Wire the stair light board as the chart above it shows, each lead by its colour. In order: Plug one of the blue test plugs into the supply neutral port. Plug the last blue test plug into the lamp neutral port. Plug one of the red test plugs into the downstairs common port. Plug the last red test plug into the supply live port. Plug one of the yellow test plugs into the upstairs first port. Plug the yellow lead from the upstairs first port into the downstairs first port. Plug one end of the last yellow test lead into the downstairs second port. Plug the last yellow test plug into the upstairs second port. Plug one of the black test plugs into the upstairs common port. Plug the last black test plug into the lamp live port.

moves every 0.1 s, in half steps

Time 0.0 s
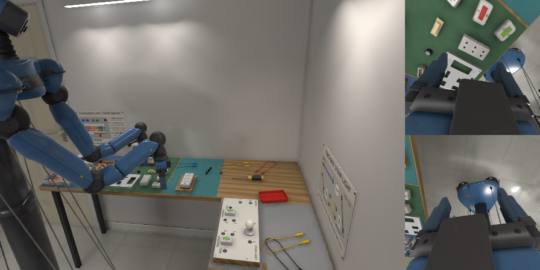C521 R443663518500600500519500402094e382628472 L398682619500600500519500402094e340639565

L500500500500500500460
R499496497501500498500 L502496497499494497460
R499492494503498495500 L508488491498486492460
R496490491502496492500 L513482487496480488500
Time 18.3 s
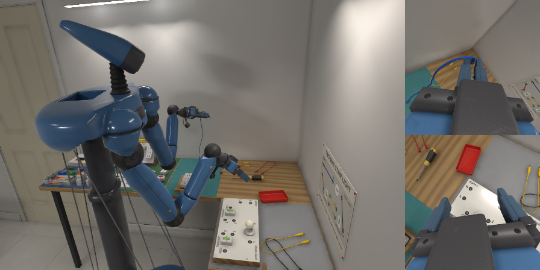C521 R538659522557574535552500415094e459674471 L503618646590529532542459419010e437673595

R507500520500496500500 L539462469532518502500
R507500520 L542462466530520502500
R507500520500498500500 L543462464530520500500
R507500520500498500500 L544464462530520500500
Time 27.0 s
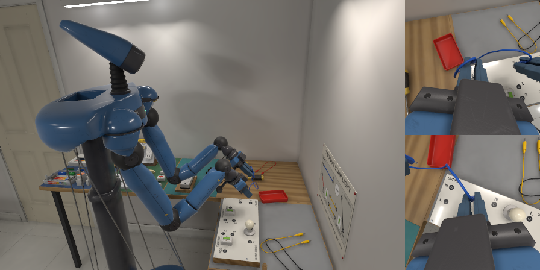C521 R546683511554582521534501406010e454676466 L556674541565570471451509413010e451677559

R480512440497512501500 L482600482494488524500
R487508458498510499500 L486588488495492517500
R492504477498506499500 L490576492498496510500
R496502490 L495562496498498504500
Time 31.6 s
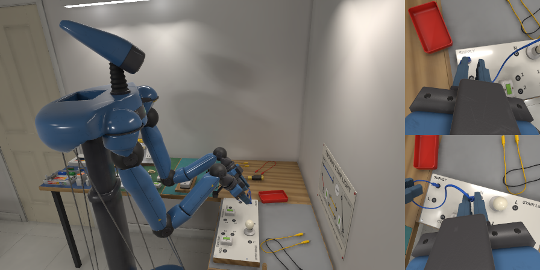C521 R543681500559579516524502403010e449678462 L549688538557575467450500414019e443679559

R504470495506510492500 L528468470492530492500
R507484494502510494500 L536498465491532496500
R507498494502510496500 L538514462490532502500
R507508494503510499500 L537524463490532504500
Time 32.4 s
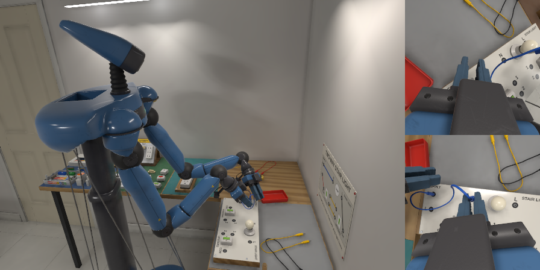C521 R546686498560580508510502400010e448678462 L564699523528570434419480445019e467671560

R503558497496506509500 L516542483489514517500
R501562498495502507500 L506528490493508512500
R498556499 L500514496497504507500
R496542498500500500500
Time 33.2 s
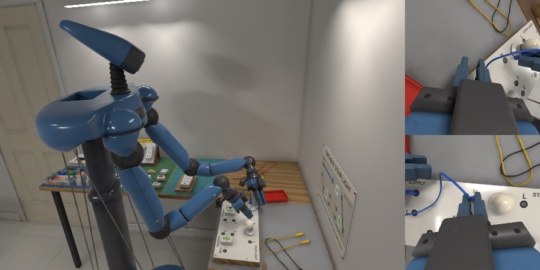C521 R546701497557582505508500400010e445679461 L566704521518568429418471451019e475666561

hold
hold
R497498501 L499500497
hold
hold
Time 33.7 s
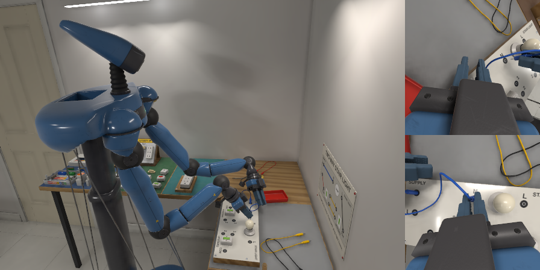C521 R546701498557582505508500400010e445679461 L566704521518568429418471450019e475666561

R500498500 L500500500
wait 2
R500510500500500506500
R500520500499500513500
R500520500
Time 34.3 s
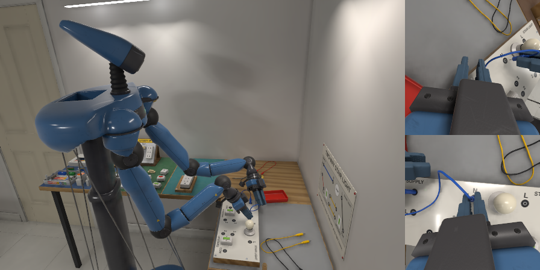C521 R546703498553585504508500400010e447679461 L566704521518568429418471450019e475666561

R501518498
R498518499
R498516499
hold
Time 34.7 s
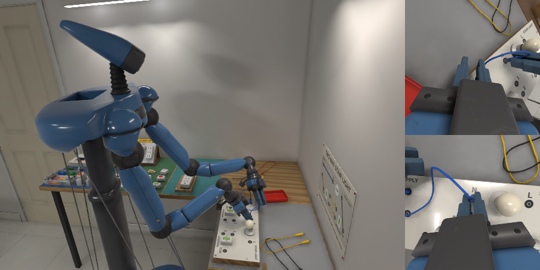C521 R546707498552585504508500400010e446679461 L566704521518568429418471451019e475666561

R500504500499500502500
hold
hold
R498510499499500502500
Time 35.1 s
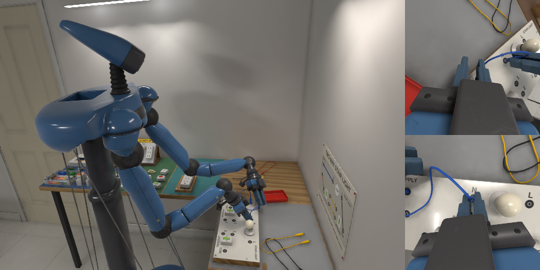C521 R546707498552585504508500400010e447679461 L566704521518568429418471451019e475666561

R496520498498500504500
R495526496500500506500
R493530495
R493526495
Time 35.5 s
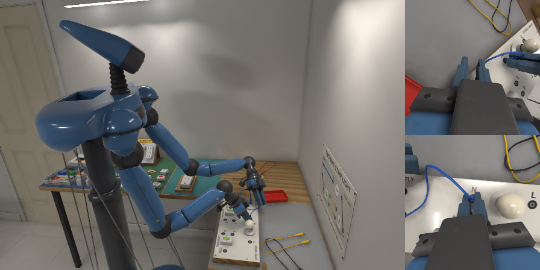C521 R546709498552586504508500400010e446679461 L566704521519568429418471450019e475666561

hold
hold
R496510498498502506500
R500500500499502502500
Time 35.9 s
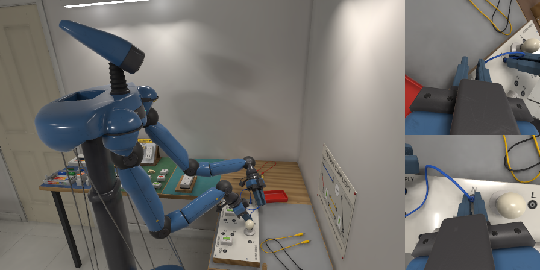C521 R546709498552585504507500400010e446679461 L566704521519568429418471450019e475666561

R500496500
R500496500500500500500
hold
hold
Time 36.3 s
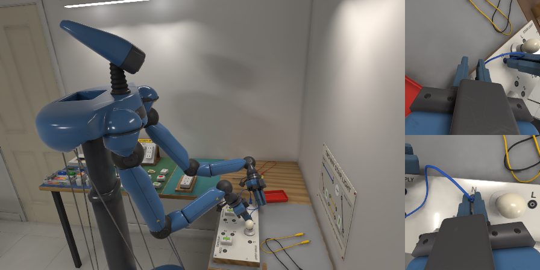C521 R546709498552586504507500400010e446679461 L566704521518568429418471451019e475666561

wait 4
R500494500
hold
hold
R500494500501500498510 L498500499500500500504
R500494500501500498509
hold
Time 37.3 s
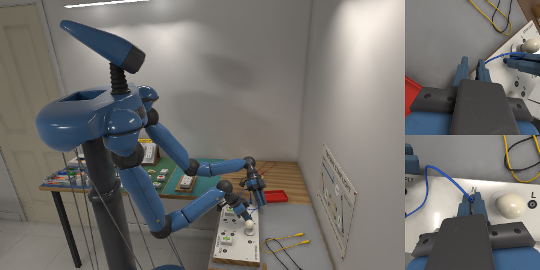C521 R546709498551586504507500400010e447679461 L566705521518568429418471450023e475666561

hold
hold
hold
R494488500 L498490510
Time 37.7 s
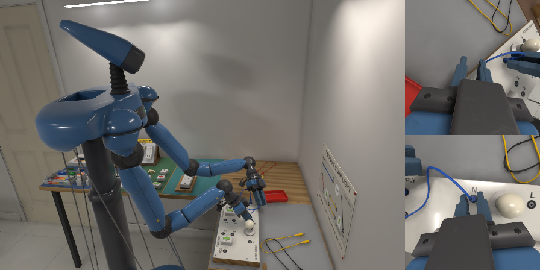C521 R546708498552585504507500400019e447679461 L566704521518568429418471451023e475666561

R487462499 L494474526
R482438501499500502500 L494460545500496500500
R480422507 L497450566502490501500
R484428517500498500500 L505450578503482503500
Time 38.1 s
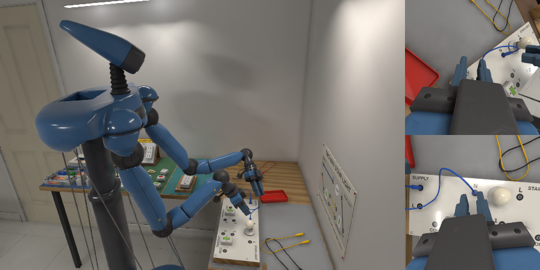C521 R542694499551586504507500400019e448679462 L565695533522569431421471446023e474667564

R495448528501496498500 L515460580504472506500
R504468532500496500500 L522472576506466507500
R508480532500496500500 L526480574506464507500
R510486532501496498500 L524486573506464507500
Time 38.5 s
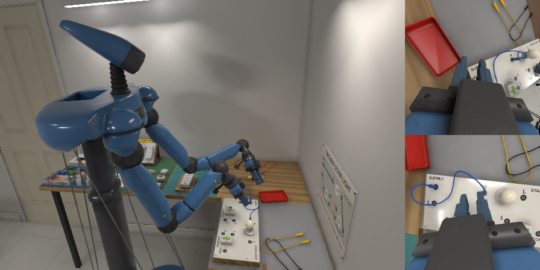C521 R543687505552585506510500401019e452677466 L570689550535573442439470426023e473666569

R510486534501496498500 L522492572506464507500
R507486535501496498500 L520496571508464508500
R508484534499496497500 L518500572508464506500
R508484534499496497500 L517504574508464506500
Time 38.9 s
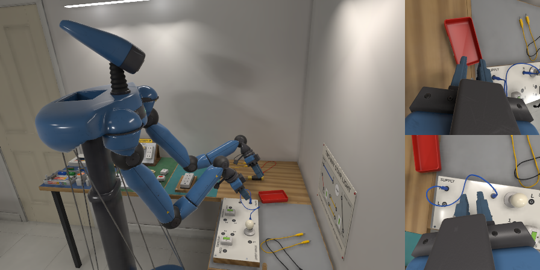C521 R545684513553584507514500401019e456675470 L574689566545578457464472411023e473666572

R508482534501496498500 L517508574510464506500
R507484535501496498500 L516510576510464506500
R509482536501496498500 L514512575510466506500
R509482536 L515514578511466505500
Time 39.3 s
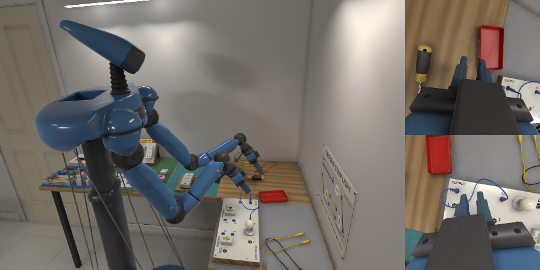C521 R547680521554584509516500401019e460673475 L578691583550583476491478403023e474665575

R507482535501496498500 L515514578511464505500
R507484535501496498500 L515512578510464506500
R509484536501496498500 L515510578510464506500
R508484538501496498500 L515512578509464504500
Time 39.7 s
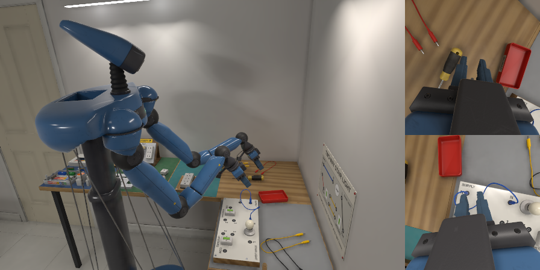C521 R549677529555583511519500402019e463670480 L581694601550586497519485403023e477662577

R509484536501496498500 L515510578509464504500
R509484536501496498500 L514510575509464504500
R507484535501496498500 L514508575507464503500
R508486534501496498500 L511508574507464503500
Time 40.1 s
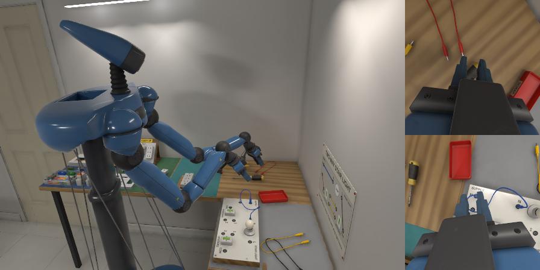C521 R551673537555582513522500402019e466667485 L584697618546587515545492411023e482657581

R508486534501496498500 L509506571507464503500
R508484534501496498500 L508508568507464503500
R508484534501496498500 L506508570509464504500
R507486531501496498500 L503514562507468503500
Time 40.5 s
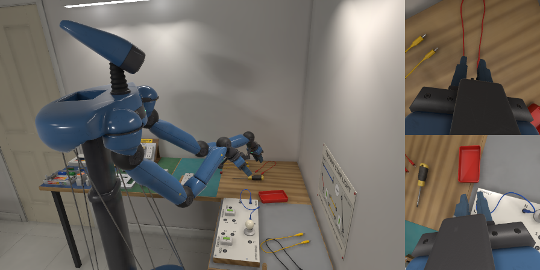C521 R552670545556581515525500403019e469663489 L586699633537587532568498426023e489649585

R504488526 L500522552506472500500
R503490519501498498500 L498532536506480500500
L498540514
L499534502
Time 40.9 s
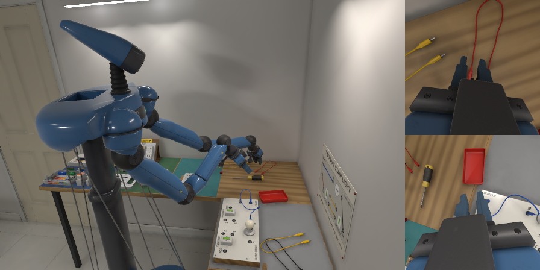C521 R553669548557581515526500403019e470661491 L586707640532586539576501435023e493643588

hold
hold
hold
L498500499
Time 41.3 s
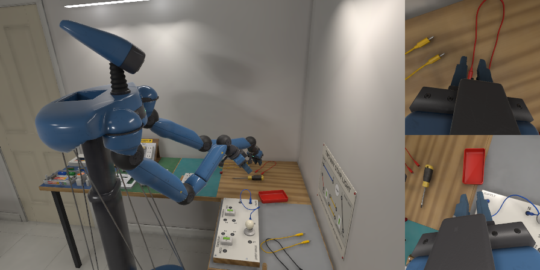C521 R553669548557581515526500403019e470661491 L586708640533586539576501435023e494642588

hold
hold
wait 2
R498502499
hold
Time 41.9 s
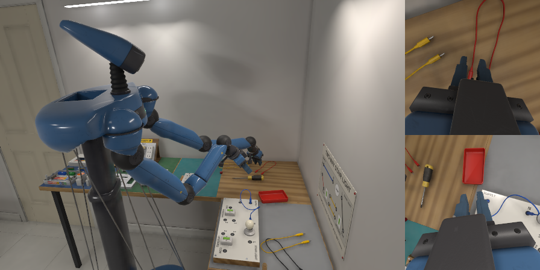C521 R553669548557581515526500403019e470661491 L586708640533586539576501435023e494643588

hold
hold
R500500500500500500540 L488514482498502499500
R500500500500500500540 L478528465498504499500
R500498500500500500540 L477534467
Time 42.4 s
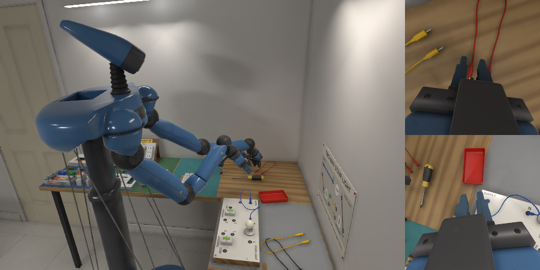C521 R553669548557581515526500403023e469661491 L583711636533587537575500434023e490648585

R498498499500500500540 L485530479500502500500
R498500499500500500540 L494528489
R500500500500500500537 L500522496
L500516500
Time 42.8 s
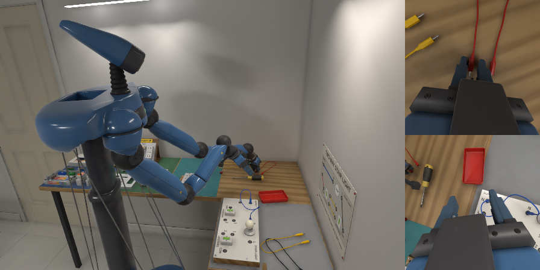C521 R553669548557581515526500403070e469661491 L582717633534587537574500433023e488651584

L500512500
hold
hold
L498502499500500500477
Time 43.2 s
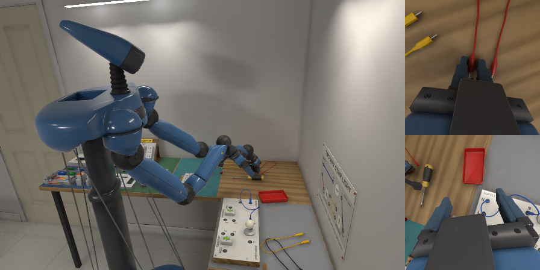C521 R553669548557581515526500403089e470661491 L582719633534586537574500433023e489650584

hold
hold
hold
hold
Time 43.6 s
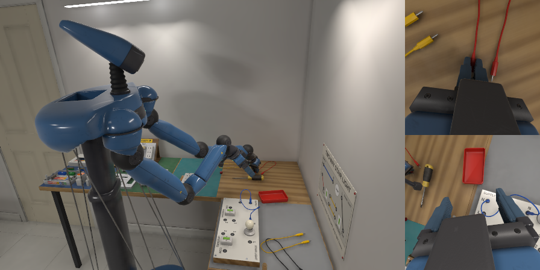C521 R553669548557581515526500403089e470661491 L581719633534586537574500433010e488650584

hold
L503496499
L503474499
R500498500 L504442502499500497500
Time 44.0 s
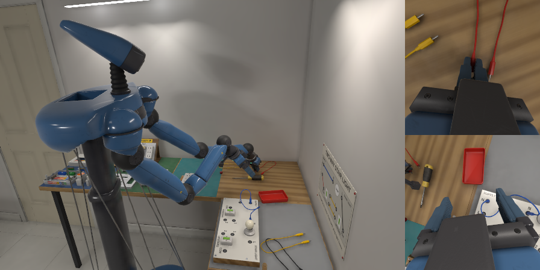C521 R553669548557581515526500403089e470661491 L582715633534586537574500433011e488651583

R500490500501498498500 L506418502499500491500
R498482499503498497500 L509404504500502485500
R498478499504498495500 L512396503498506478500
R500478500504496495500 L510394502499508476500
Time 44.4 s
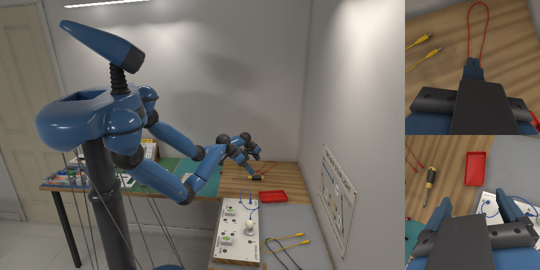C521 R553665548558579518528502404089e470661491 L584693633546581535571489431000e484655583

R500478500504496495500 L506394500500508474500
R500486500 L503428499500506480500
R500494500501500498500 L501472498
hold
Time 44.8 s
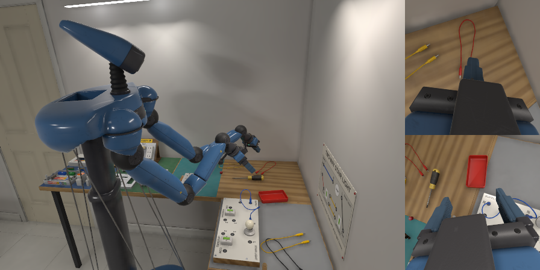C521 R553663548560578520529503404089e470662491 L584680633556576533567481428000e481658584

hold
hold
L502520505501498509524
L505544509501498518500
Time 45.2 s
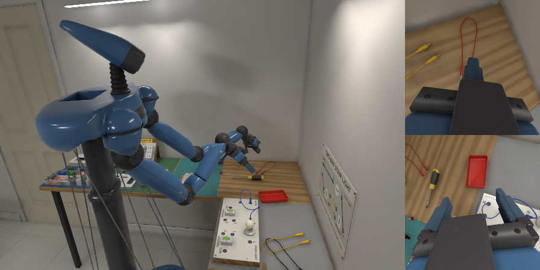C521 R553663548560578520529503404089e470662491 L585684634552578534569485429000e482657584

L508562512503496525500
L507574514502496527500
L505572509502496522500
L500566504502498516500
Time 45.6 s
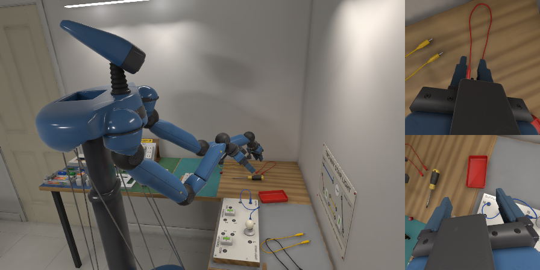C521 R553663548560578520529503404089e470662491 L587700636536586536572499431024e490648586

L499554502
L497544501
L498524499
hold
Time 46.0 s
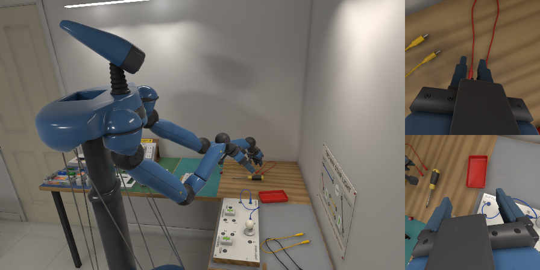C521 R553663548560578520529503404089e470662491 L586708637535586537572500431024e492645586

L500500500
hold
L497502497
L487512484500496500500
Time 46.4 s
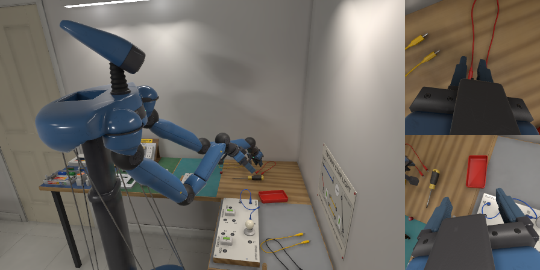C521 R553663548560578520529503404089e470662491 L586708636535586537572500431024e492645586

L478526469499494502500
L482532471
L486530481500498500500
L493528491
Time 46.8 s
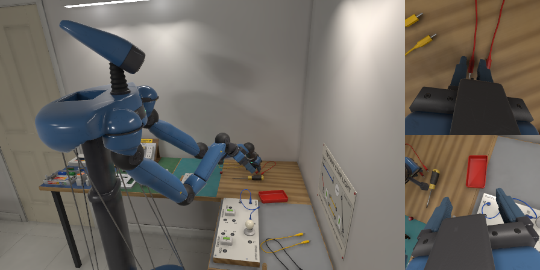C521 R553663548560578520529503404089e470662491 L582715631533587537574500433024e488651582

L499522497
L500516500
L500512500
hold
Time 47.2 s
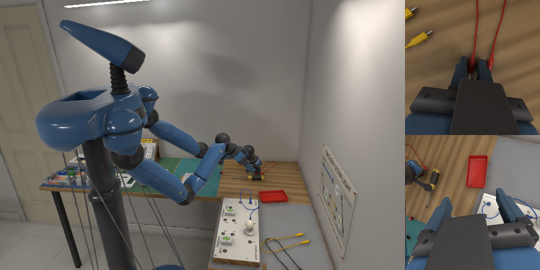C521 R553663548560578520529503404089e470662491 L582719631533586537574500433024e489650583

hold
hold
L500502500500500500476
hold
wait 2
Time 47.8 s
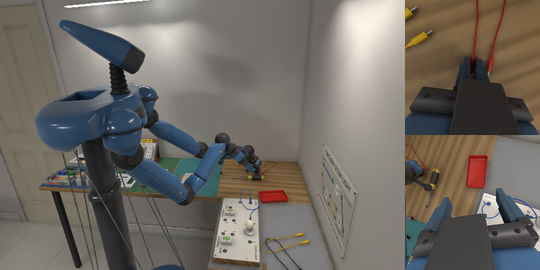C521 R553663548560578520529503404089e470662491 L582719630533586538574500433011e489650583

hold
hold
L499498502
L499472502
L500440500
